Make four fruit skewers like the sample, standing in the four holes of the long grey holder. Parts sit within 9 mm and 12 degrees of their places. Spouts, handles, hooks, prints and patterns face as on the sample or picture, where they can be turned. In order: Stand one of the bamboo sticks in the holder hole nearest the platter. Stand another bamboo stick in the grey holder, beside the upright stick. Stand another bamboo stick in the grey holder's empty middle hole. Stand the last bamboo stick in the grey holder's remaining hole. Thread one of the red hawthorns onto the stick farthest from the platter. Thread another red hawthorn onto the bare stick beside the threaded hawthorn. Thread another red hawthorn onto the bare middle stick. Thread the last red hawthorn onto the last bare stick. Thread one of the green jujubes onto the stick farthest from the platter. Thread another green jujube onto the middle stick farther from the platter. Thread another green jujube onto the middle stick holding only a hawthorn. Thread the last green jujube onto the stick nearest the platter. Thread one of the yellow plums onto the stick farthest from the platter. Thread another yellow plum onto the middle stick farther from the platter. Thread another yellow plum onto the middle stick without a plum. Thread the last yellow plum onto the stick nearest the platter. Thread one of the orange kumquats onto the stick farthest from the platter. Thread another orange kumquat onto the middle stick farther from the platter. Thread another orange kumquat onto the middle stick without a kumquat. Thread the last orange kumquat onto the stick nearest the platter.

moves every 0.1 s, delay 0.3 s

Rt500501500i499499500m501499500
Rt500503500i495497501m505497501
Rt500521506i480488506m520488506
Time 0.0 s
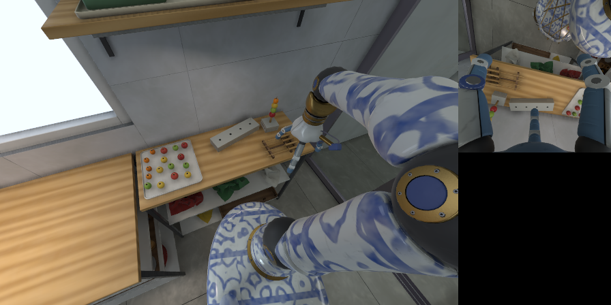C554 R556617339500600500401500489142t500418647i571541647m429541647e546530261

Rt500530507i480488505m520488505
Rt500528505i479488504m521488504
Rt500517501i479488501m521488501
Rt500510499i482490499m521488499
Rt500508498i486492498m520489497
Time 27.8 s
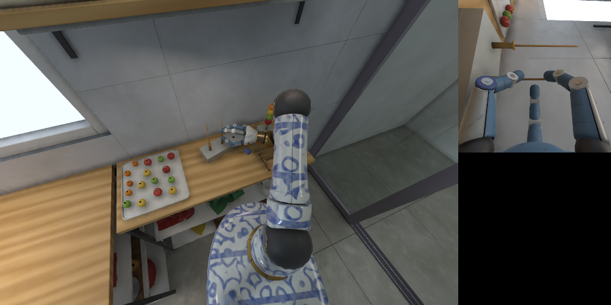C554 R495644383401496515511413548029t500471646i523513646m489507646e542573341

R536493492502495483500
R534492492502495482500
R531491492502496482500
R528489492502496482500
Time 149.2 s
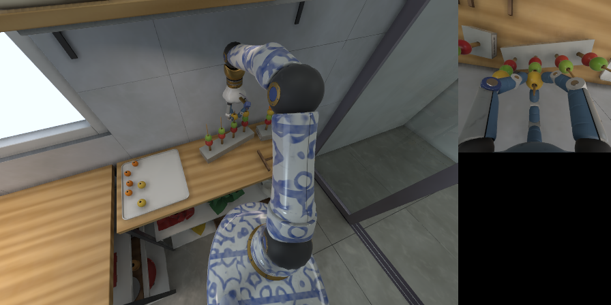C554 R504629394501600500400501498026t500478646i518510646m482510646e530547320

hold
R499500500t500503499i496498499m504498499
R499497500t500499500i499500500m501500500
R500489500i501500500m499500500
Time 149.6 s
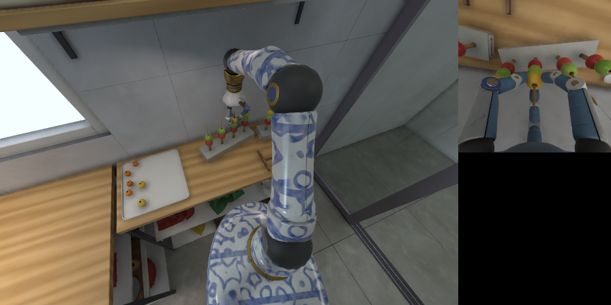C554 R504632394501600500400501498026t500478646i518510646m482510646e530547320

R499479499t500498500i501501500m499501500
R498467497t500496500i504502500m495503500
R494460494500500499500t500490500i509505500m490506500
R482468482499499498500i509505500
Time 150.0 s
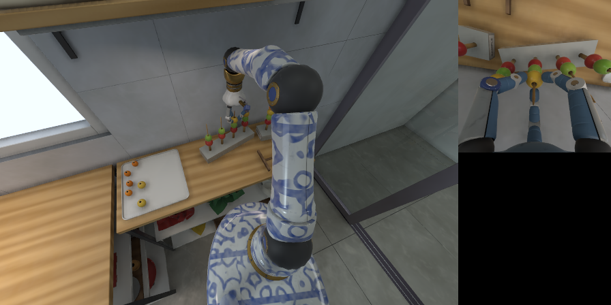C554 R504630394501600500400501498027t500477646i519511646m482510646e530547320

R469480469499499498500
R461486463498499497500
R459489462498499497500
R457493464497498498500
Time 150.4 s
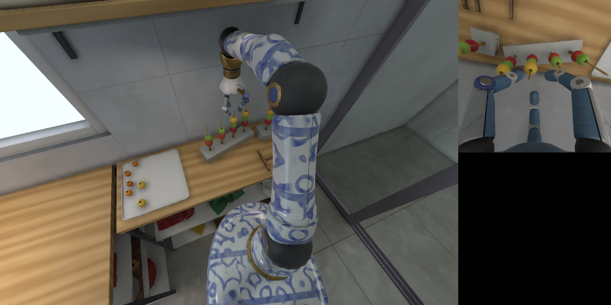C554 R500616390502600500400502497045t500469646i526515646m474515646e528543315

R457497466497497498500
R455501468498496498500
R453506470498496498500
R453512474498495499500
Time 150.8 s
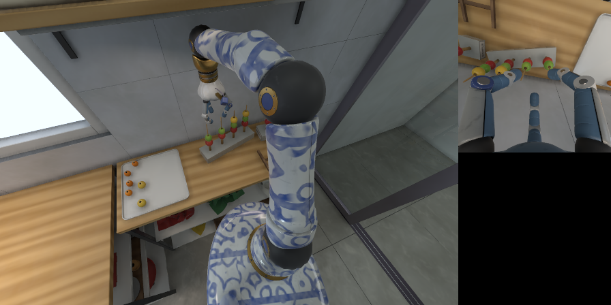C554 R483611374506600498400506495050t500467646i529516646m471516646e522539307

R452517477499495501500
R453520479500495502500
R454522479500495502500
R455524479501496503500
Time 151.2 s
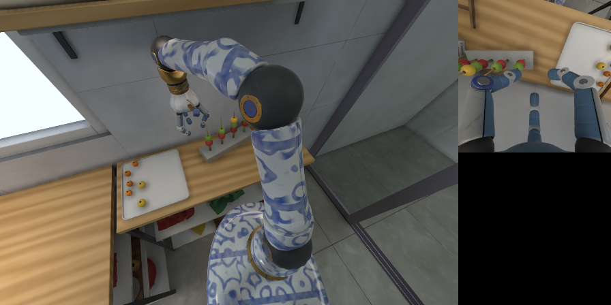C554 R463614361510599495401509488050t500467646i529516646m471516646e514541307

R456525479501497503500
R456525477501497503500
R456525477501497503500
R457526476501498503500
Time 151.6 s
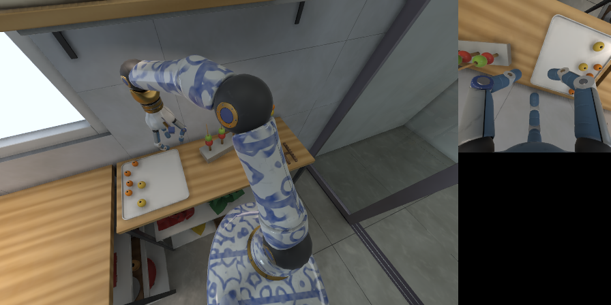C554 R442623351508600497402507482050t500467646i529516646m471516646e505546308

R458528476501498503500
R460531477501498504500
R463533477501499504500
R470536480501499503500
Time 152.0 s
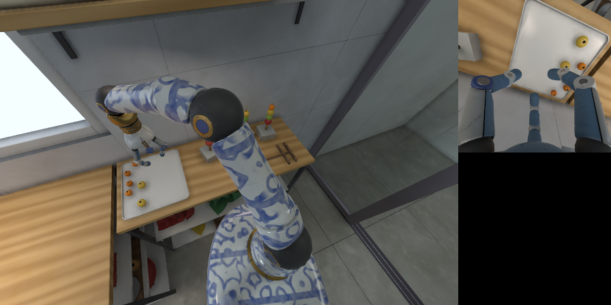C554 R423634341505600498402504478050t500467646i529516646m471516646e493553309

R477538485501499502500
R486534491
R494524497
R499512500
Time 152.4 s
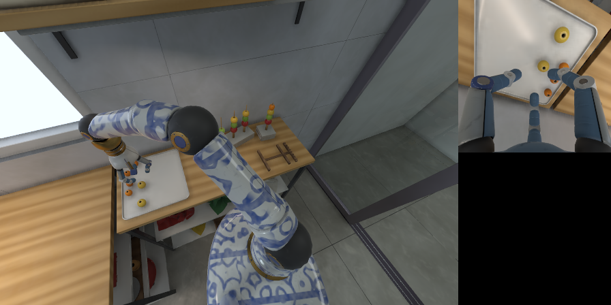C554 R408649331501600499403501476050t500467646i529516646m471516646e482562308

hold
hold
hold
R501506500t500502500i498499500m502500500
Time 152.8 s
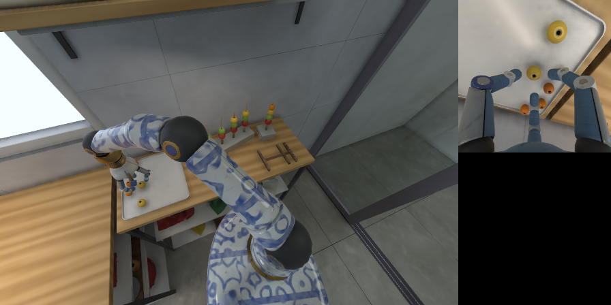C554 R404660328500600499403500476050t500467646i529516646m471516646e477567308

R501512500t500504500i496498500m503498500
R500514500
R500514500t500504500i496498500m503498500
R501510500501500500500t500504500i497498500m503498500
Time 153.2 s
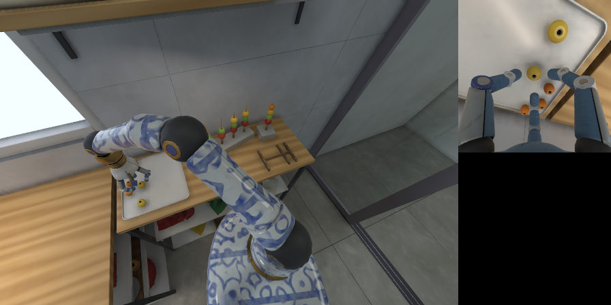C554 R404661328500600500403500476050t500467646i529516646m472516646e477567309

R501506500t500504501i497498501m503498501
R500503500t500504501i497498501m503499501
R500501500t500504500i496498500m504498500
Rt500506500i495497500m505498500
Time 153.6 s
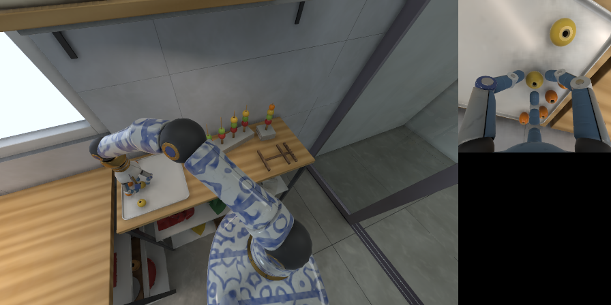C554 R404667328500600500403500476040t500473646i524514646m475514646e476569309

Rt500506500i495497500m505497500
Rt500501499i498499499m501499499
Rt500504498i494497497m505497497
R500499500t500507496i490495495m510494495
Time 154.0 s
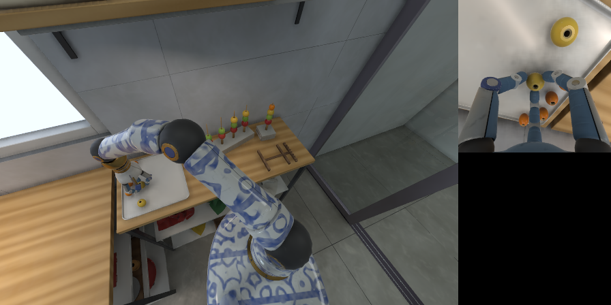C554 R404668328500600500403500476031t500478647i520512647m479512647e475570309

R500491500t500508496i490494495
R502483501t500507497
R511476510i491495496
R522472520501499501500
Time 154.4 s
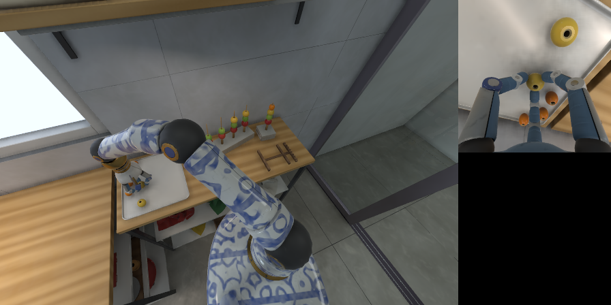C554 R404668328500600500403500476028t500479647i519511646m480511646e475570309

R529471526
R532471528501499500500
R533471530501499500500
R533472530
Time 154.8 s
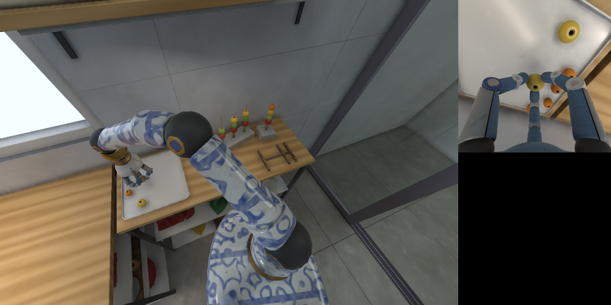C554 R409658333499600501403500475027t500480646i519511646m481511646e481563310

R534472529501500500500
R535473528
R535472529501500500500
R535473529501500500500
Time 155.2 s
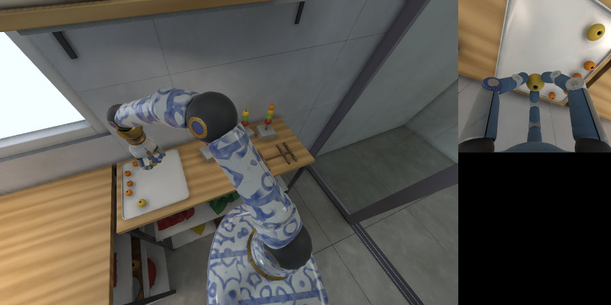C554 R422645346498600502403499474027t500480646i519511646m481511646e493554312

R536474528501501500500
R537474527
R538475526500502500500
R539476526500503500500
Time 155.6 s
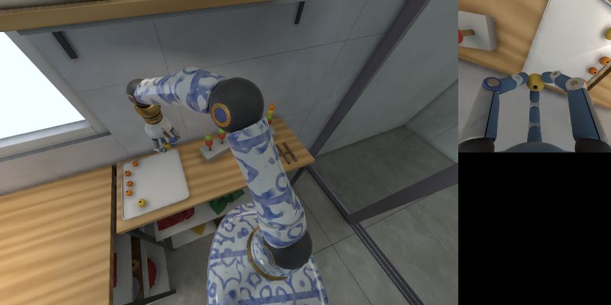C554 R437634359497600504403498474027t500480646i519511646m481511646e504548312

R541477525500503499500
R542479523499504499500
R544481521498505499500
R545483518498505498500
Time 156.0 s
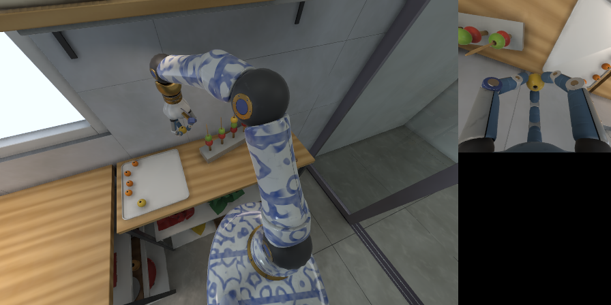C554 R454622371497600505403498477027t500480646i519511646m481511646e514544312

R544486516498505498500
R541488514497505498500
R533490510
R522493507499502499500
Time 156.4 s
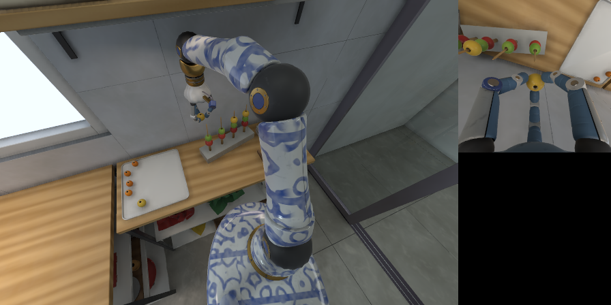C554 R473614380498600503401499483027t500480646i519511646m481511646e521543312

R511497503
R503499501500500500500
hold
hold
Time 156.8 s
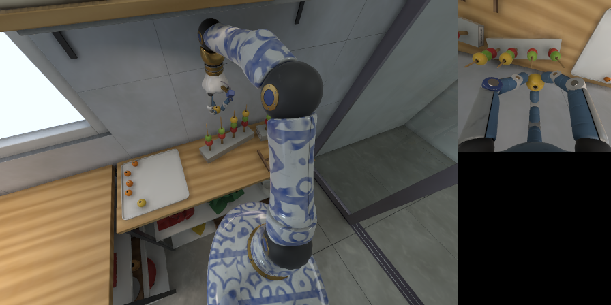C554 R487610385500600500401500489027t500480646i519511646m481511646e525542313

R502505498501500500500
R504511497502500501500
R505513497503500502500
R504514498
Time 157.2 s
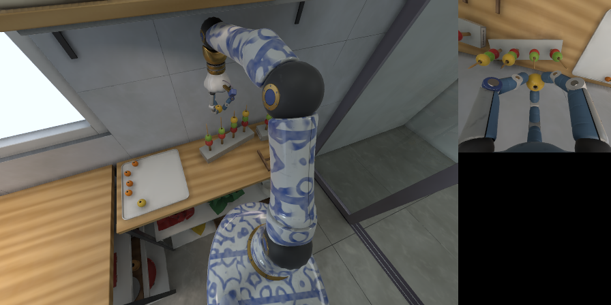C554 R488610385500600500401500489027t500480646i519511646m481511646e526542313

R502514498
R500516499501500500500
R500522500e504502504
R500528500
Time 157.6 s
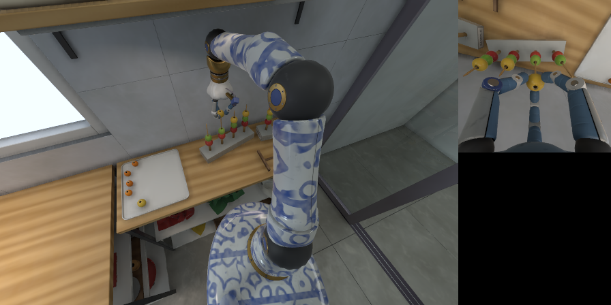C554 R490616384498600503401498489027t500480646i518511646m481511646e528540310

R500529500
R500528500
R500522500
R500515500
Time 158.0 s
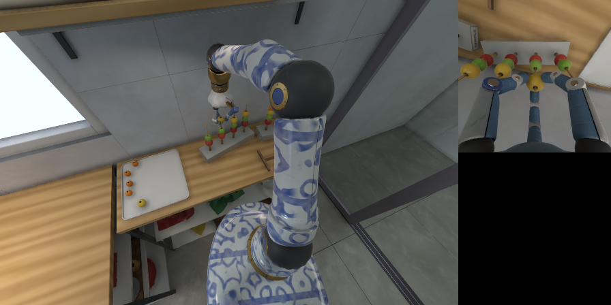C554 R490625384498600504401498488027t500480646i518510646m481511646e528541311

R500508500
hold
hold
R500501500t500504499i495498499m506496498
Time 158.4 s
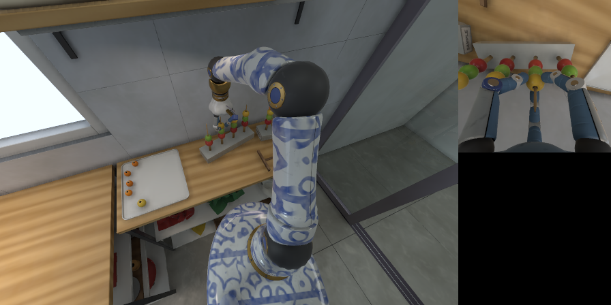C554 R490633384498600504401498489026t500480646i518510646m481511646e528543314

R500498500t500501500i499500500m501499500
R500491500t500499500i501500500m499500500
R500481500t500499500i501501500m499501500
R500468500t500498499i501501499m499501499
R498460497t500495500i504502500m496502500
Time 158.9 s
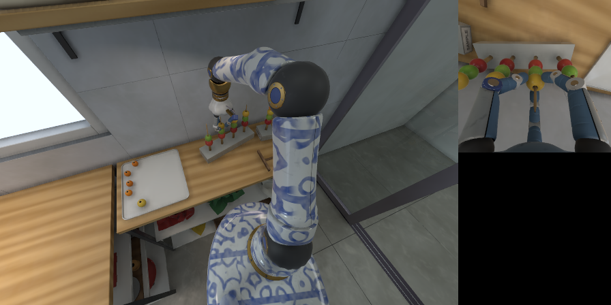C554 R490632384498600504401498489028t500479646i519511646m480511646e528543314

R487468482t500489500i509505500m491505500
R475482467m493504501
R469491459500501500500
R467494458500502499500m498501500
